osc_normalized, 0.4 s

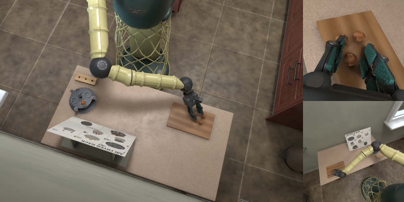R 608 467 50, 47 51 -72, 73 -68 0, 42. Camera 1051 211 1442, -32 -3 -95, -18 98 3

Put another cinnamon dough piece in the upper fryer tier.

[-0.001, -0.002, -0.004, 0.000, 0.000, 0.000, 0.52]
